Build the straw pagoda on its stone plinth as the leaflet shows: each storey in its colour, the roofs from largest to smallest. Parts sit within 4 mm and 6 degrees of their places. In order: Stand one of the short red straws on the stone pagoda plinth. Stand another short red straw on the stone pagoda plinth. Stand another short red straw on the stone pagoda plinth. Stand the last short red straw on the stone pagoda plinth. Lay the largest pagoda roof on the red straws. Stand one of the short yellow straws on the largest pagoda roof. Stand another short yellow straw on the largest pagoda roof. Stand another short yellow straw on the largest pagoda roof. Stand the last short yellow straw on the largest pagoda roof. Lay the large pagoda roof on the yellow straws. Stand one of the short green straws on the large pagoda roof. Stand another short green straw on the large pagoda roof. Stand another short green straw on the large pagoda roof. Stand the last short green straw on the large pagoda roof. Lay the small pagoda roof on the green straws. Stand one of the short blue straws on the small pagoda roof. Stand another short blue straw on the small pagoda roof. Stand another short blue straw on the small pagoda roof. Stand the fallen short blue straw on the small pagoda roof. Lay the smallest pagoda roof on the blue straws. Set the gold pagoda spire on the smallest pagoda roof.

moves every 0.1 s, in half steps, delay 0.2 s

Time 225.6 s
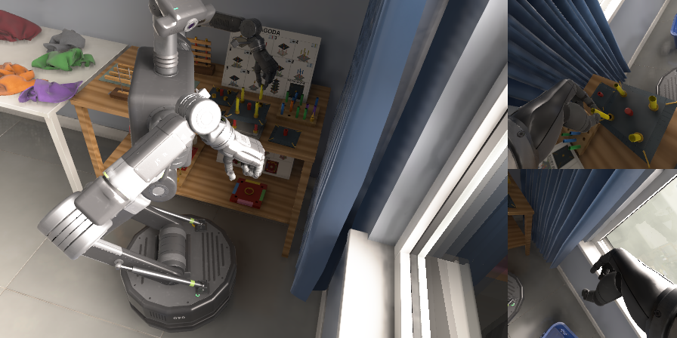C545 R502658406500600500598500521023t515520625i515573625m507544574r490540566l478539559e427644353 L521703575500600500429500571002t515466624i516443626m507455564r490457557l478459552e434656620

L504508499497500497500
L504516500492500497500
L503520501494500496500
L503518501
L502516499500500500500
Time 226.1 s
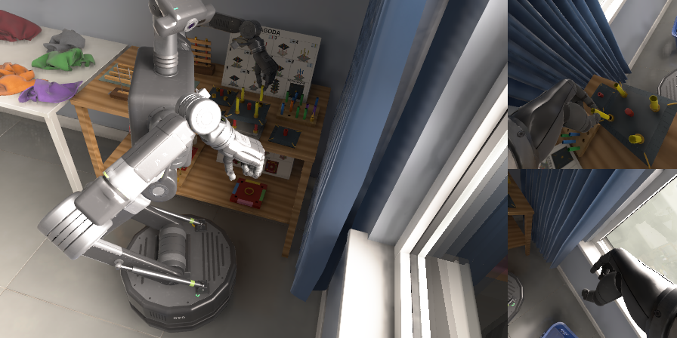C545 R502658406500600500598500521023t515520625i515573625m507544574r490540566l478539559e427644353 L521704575501600497429503571002t515466624i516443626m507455564r490457557l478459552e433655620

L502514499
L502512499
L502510499
hold
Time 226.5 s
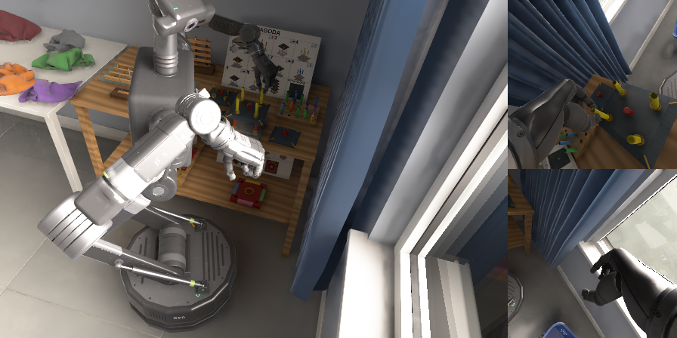C545 R502658406500600500598500521023t515520625i515573625m507544574r490540566l478539559e427644353 L521708575502600496429504570002t515466624i516443626m507455564r490457557l478459552e433655620

hold
hold
L502504499t500497500i501504499
L502510499t501500500i500501500
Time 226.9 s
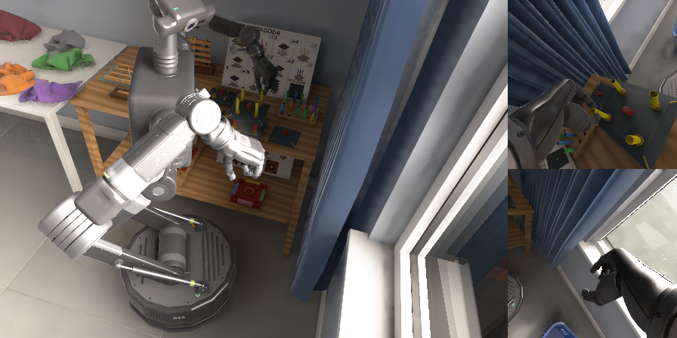C545 R502658406500600500598500521023t515520625i515573625m507544574r490540566l478539559e427644353 L521709575502600497429504570002t515466624i516443626m507455564r490457557l478459552e433655620

L502510499t500501500i500499500
L503502501t500501500i500498500
L503484501t500502500i500497500
L500466500500502500500t500503500i500497500
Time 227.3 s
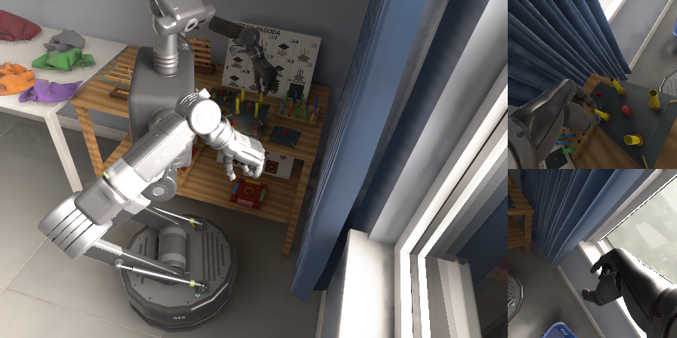C545 R502658406500600500598500521023t515520625i515573625m507544574r490540566l478539559e427644353 L521711575502600497429504570004t515467624i516442626m507455564r490457557l478459552e433655620

L491452499500506500500t500508500i499490500m500500502r500500502l500501502
L477446502500512500500t500513500i499486500m500501507r500500504l501502503
L453458505500518500500i499487500r500502506l501503503e456472491
L431476509501522502500t500506500m499500503r500500504l500501504
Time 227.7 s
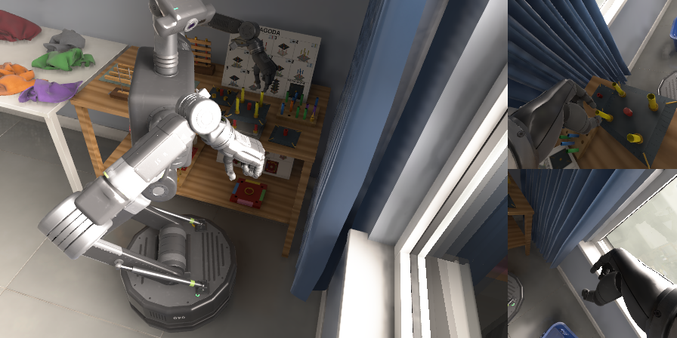C545 R502658406500600500598500521023t515520625i515573625m507544574r490540566l478539559e427644353 L520704575502600496431504573013t515473624i516435626m507455565r490457558l478459553e432654620

L412498510503528501500m499500504r500500502l500500504
L404514511503534501500r500500502
L404528511501536502500
L408536511501536502500m500500502l500500501
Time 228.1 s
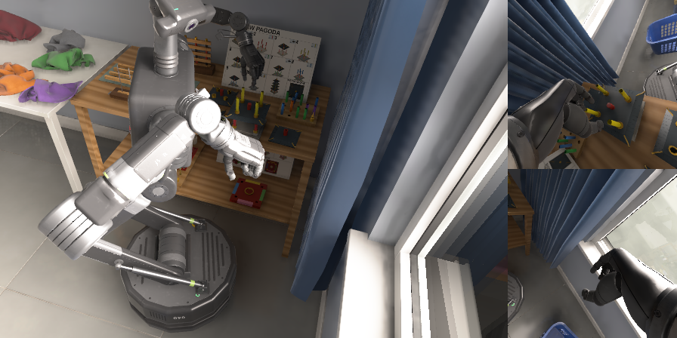C545 R502658406500600500598500521023t515520625i515573625m507544574r490540566l478539559e427645353 L504700577502600498445503583026t515481624i515425626m506456572r490458563l479461558e420646617

L414542511501536502500m500500501r500501501
L416548510503538501500
L416554508503538501500r500501501
L420560509503538501500
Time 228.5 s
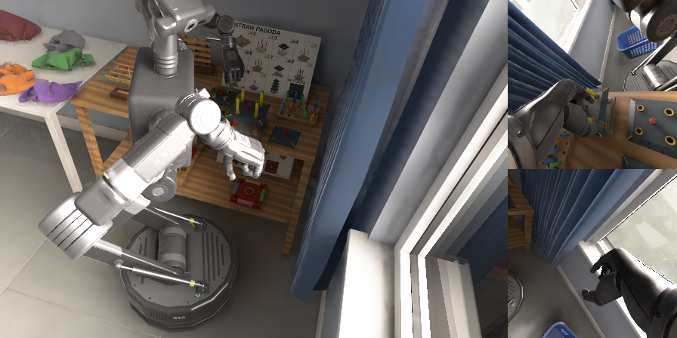C545 R502658406500600500598500521023t515520625i515573625m507544574r490540566l478539559e427645353 L484708579501600498468502595026t515481624i515425626m506456574r490459565l478461559e408640611

L426568509501534502500r500500501
L436574507501530502500
L455570506503524501500
L472560504503518501500
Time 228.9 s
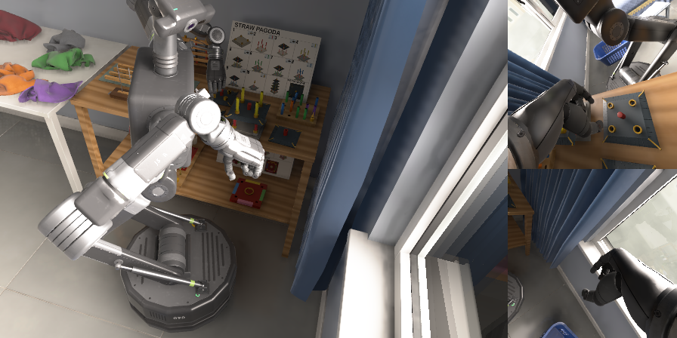C545 R502658405500600500598500521023t515520625i515573625m507544574r490540566l478539559e427645353 L468721581500600499493501600026t515481624i515425626m506456574r490460566l478461559e403638608

L486546503501512502500
L496530501500506500500
L502514499
hold
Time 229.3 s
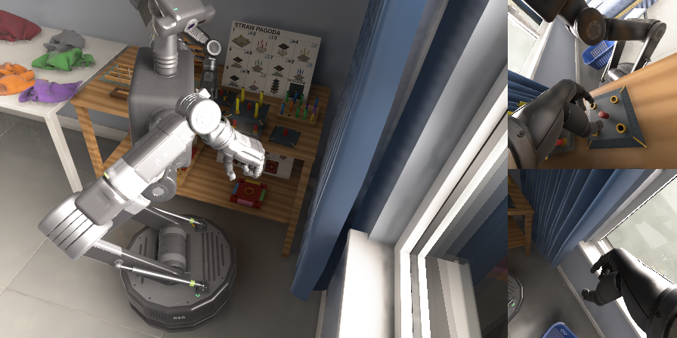C545 R502658406500600500598500521023t515520625i515573625m507544574r490540566l478539559e427645353 L462733581500600500505500600026t515481624i515425626m506456574r490460566l478461559e406639610

hold
hold
L502502499i500502500
L503520501t500495500i500507500
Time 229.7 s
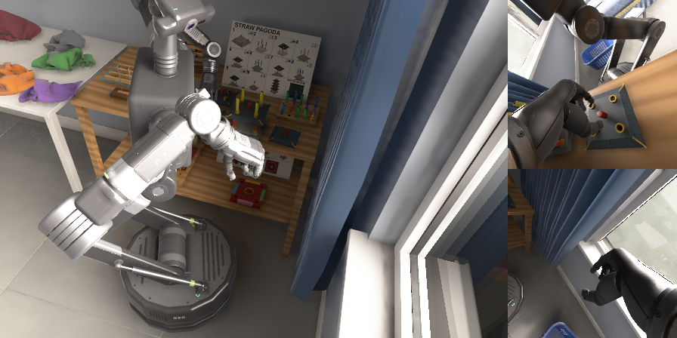C545 R502658406500600500598500521023t515520625i515573625m507544574r490540566l478539559e427645353 L462734581500600500506500600026t515481624i515425626m506456574r490460566l478461559e407640611

L503536501
L503536501t500495500i500507499
L503524501t500496500i500507499
L502512499t500496500i500506500
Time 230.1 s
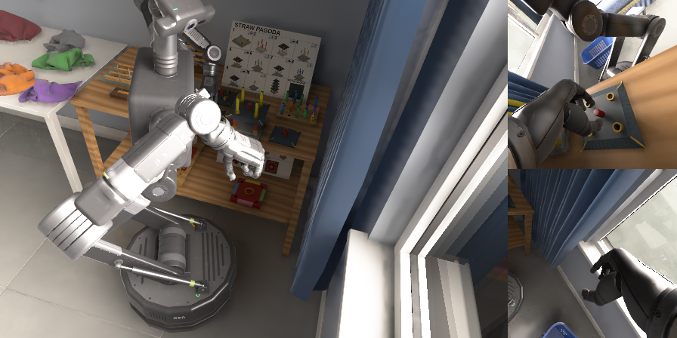C545 R502658406500600500598500521023t515520625i515573625m507544574r490540566l478539559e427645353 L462739581500600500506500600019t515477624i515430626m506456574r490460566l478461559e410641612

Lt500496500
Lt499496500i500504500
Lt500495500i501506500
Lt500495500i501506500
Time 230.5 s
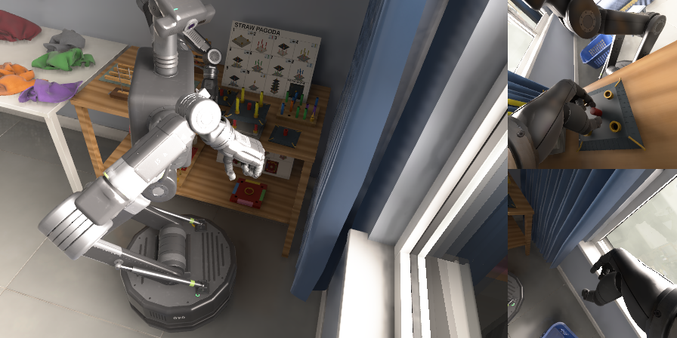C545 R502658406500600500598500521023t515520625i515573625m507544574r490540566l478539559e427645353 L462742581500600500506500600011t515473624i515437626m506456574r490460566l478461559e411643613

Lt500495500i501506500
Lt500499499i500503499
Lt500494498i500507497m500500499r500500499l501500499
L503496501t501489497i502511496m500500497r500500497l501500497
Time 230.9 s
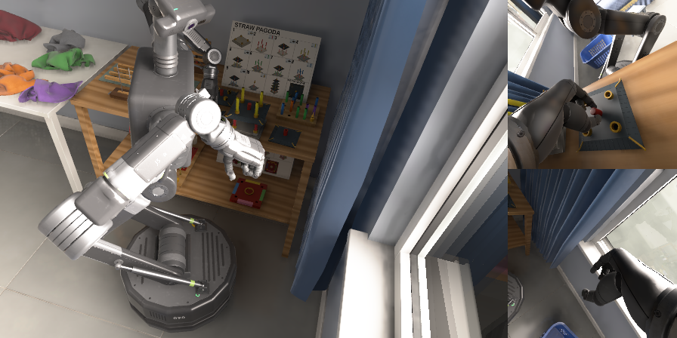C545 R502658406500600500598500521023t515520625i515573625m507544574r490540566l478539559e427645353 L462742581500600500506500600005t515469625i516441626m506456574r490460566l478461559e411643613

L502480499t501486496i502512496
L502460499m500500497r500500497l501500497
L504432499t501487496i502513495m500500497r500500497l501499497
L507408497500498500500m500500497
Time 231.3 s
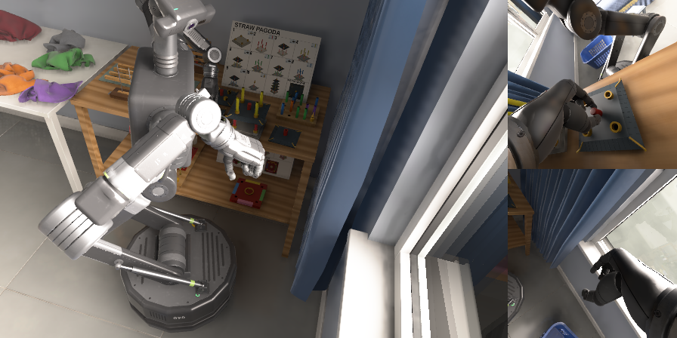C545 R502658406500600499598500521023t515520625i515573625m507544574r490540566l478539559e427645353 L462739581500600500506500600004t515468624i516442626m506456572r490460563l479461557e411642613

L517394494500496500500m500500497r500500497l500500498
L529390491m500500497r500500497l500500498
L546392487501496502500
L560398484t502487496i502512496m500500497r500499498l500499498
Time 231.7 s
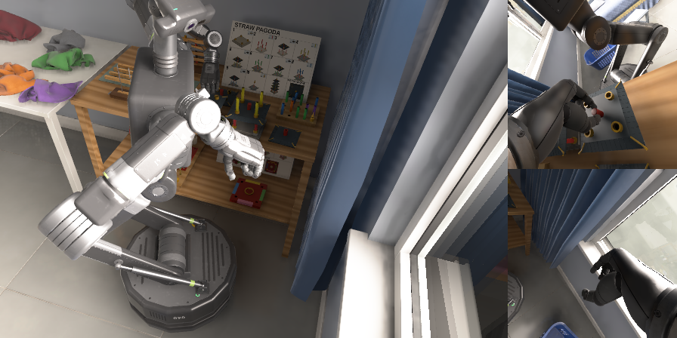C545 R502658406500600500598500521023t515520625i515573625m507544574r490540566l478539559e427645353 L464720581500600500504500600004t515468624i516443625m506456568r490460560l479460554e403637607

L575408478498496501500
L588422473m500500497r499499498
L598440471498496501500
L604456469m500499498r499499499l500499499
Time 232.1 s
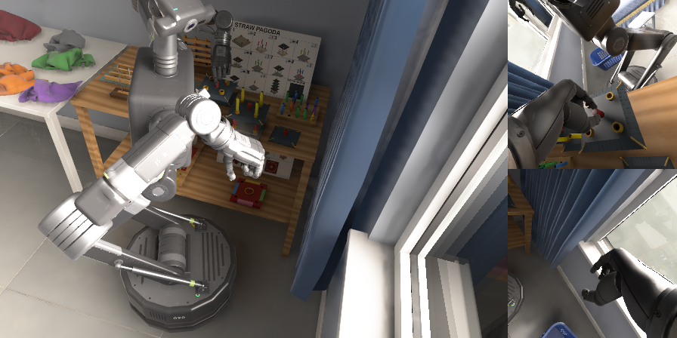C545 R502659405500600500598500521023t515520625i515573625m507544574r490540566l478539559e427645353 L477700577500600500501500600004t515468624i517443626m506456565r491459558l479460552e406638609

L602474470500496500500
L598490470499496498500
L583512475r500498499
L565528480
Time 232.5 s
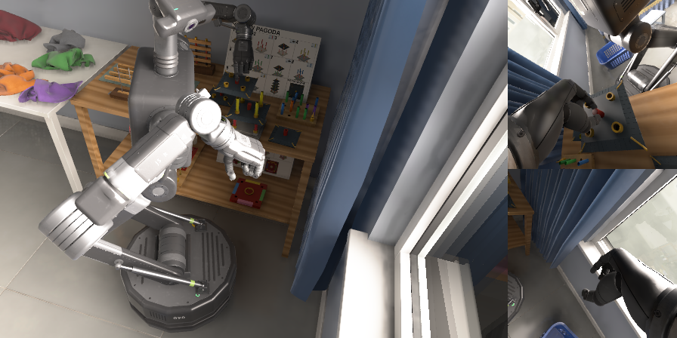C545 R503659406500600500598500521023t515520625i515573625m507544574r490540566l478539559e427645353 L497692571499600500499500600004t515468624i517442626m506455563r490458556l478459551e427651619

L536532488
L515526494
L504516499
hold
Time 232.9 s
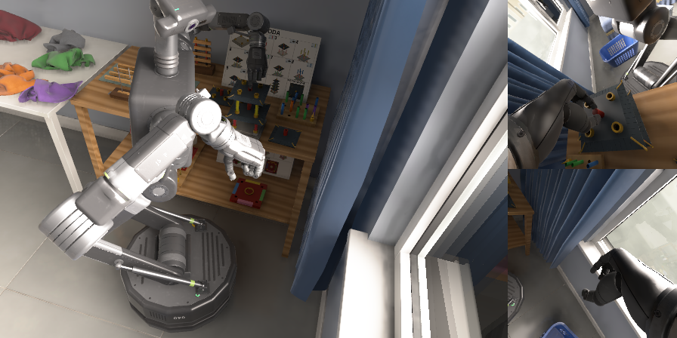C545 R503659406500600500598500521023t515520625i515573625m507544574r490540566l478539559e427645353 L508697568500600500498500600004t515468624i517442626m506455563r490457556l478458551e443663621

L503500501500498500500t503487496
hold
hold
hold
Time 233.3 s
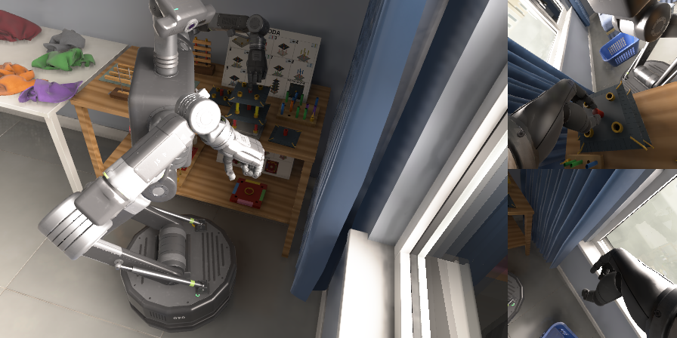C545 R502658406500600500598500521023t515520625i515573625m507544574r490540566l478539559e427645353 L509699568500600500498500600004t515468624i517443626m506455563r490457556l478458551e442663621

L504492499498506505500
L506486498495510510500e527514498
L508488499e523508498
L504494500500502504500
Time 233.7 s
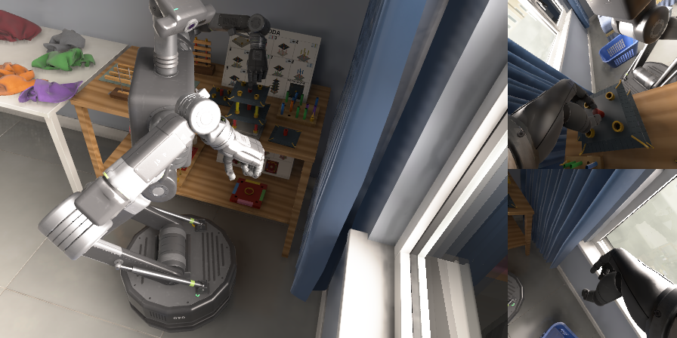C545 R502658406500600500598500521023t515520625i515573625m507544574r490540566l478539559e427645353 L509698567498600499500501600004t516468624i517442626m506455563r490457556l478458551e443663621

hold
hold
hold
hold
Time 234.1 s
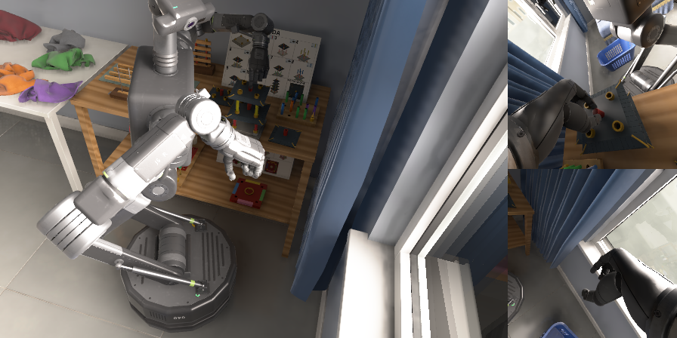C545 R502659406500600500598500521023t515520625i515573625m507544574r490540566l478539559e426644353 L509697567495600498502502600004t516468624i517442626m506455563r490457556l478458551e447665621

L502500499496502495500
L503500501495504491500
L501502502495504493500
L502506499
L502510499
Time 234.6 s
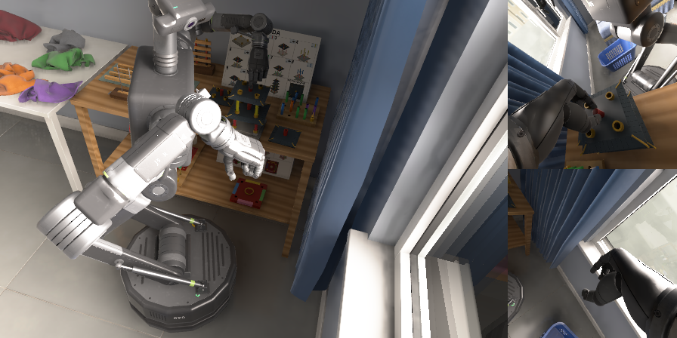C545 R502659406500600500598500521023t515520625i515573625m507544574r490540566l478539559e426644353 L509697567498600496504504600004t516468624i517442626m506455563r490457556l478458551e445664621

L502510499
L502510499
L502510499
L503508501
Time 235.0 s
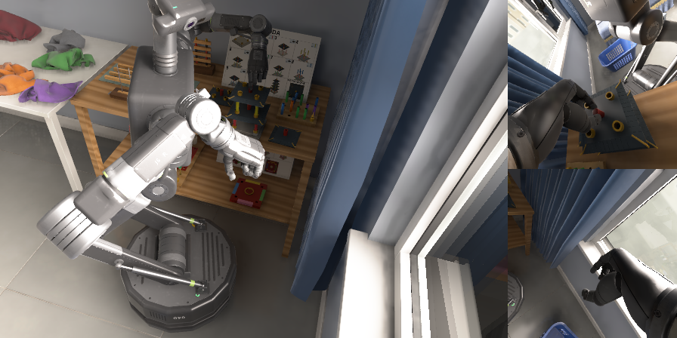C545 R502659406500600500598500521023t515520625i515573625m507544574r490540566l478539559e426644353 L509699567499600495505505600004t516468624i517442626m506455563r490457556l478458551e444664621

hold
hold
L502498499
hold
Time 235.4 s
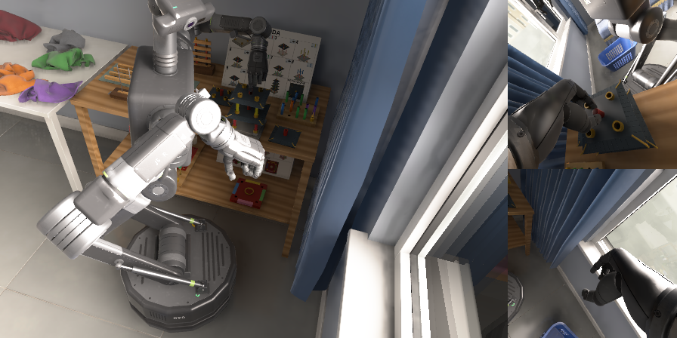C545 R502658406500600500598500521023t515520625i515573625m507544574r490540566l478539559e426644353 L509701567499600495505505600004t516468624i517442626m506455563r490457556l478458551e444664621

hold
L502502499t501494499i500507498
L502504499t501500500i500501500
Lt500501500i500499500
Lt500501500i501498500
Lt500502500i500498500
